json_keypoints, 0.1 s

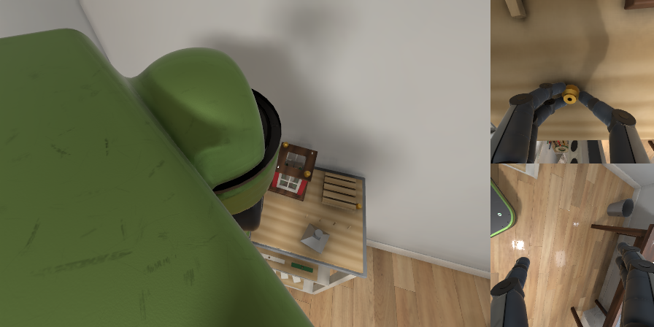R 339 -317 110, 40 -15 -90, 85 -31 43, 126, tips 0 -75 146, 12 74 147, -12 74 147. L 256 493 33, -14 -7 -99, 63 -78 -3, 15, tips 0 17 144, 12 -18 146, -12 -13 146. Base. Head 68 55. Camera 58 67 998, 22 54 -81, 93 -38 0
{"right": {"points": [290.9, -299.3, 219.0, 277.0, -294.0, 79.3, 401.1, -339.6, 141.6], "thumb": [0.0, -74.9, 145.6], "index": [11.5, 73.7, 146.7], "middle": [-11.5, 73.7, 146.7]}, "left": {"points": [273.0, 502.2, 151.4, 267.0, 479.6, 32.4, 244.8, 507.3, 33.5], "thumb": [0.0, 16.9, 144.5], "index": [11.5, -18.0, 146.3], "middle": [-11.5, -13.5, 145.6]}, "base": [0.0, 0.0, 0.000], "head": [1.181, 0.952]}

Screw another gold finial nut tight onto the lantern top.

{"right": {"points": [291.4, -298.9, 219.1, 277.4, -293.6, 79.4, 401.5, -339.2, 141.7], "index": [11.5, 73.6, 146.8], "middle": [-11.5, 73.6, 146.8]}, "left": {"points": [272.4, 502.1, 158.1, 263.0, 485.9, 39.1, 250.2, 501.8, 39.7], "thumb": [0.0, 5.8, 140.6], "index": [11.5, -7.7, 142.5], "middle": [-11.5, -5.5, 143.0]}, "base": [-0.1, 0.1, 0.000]}
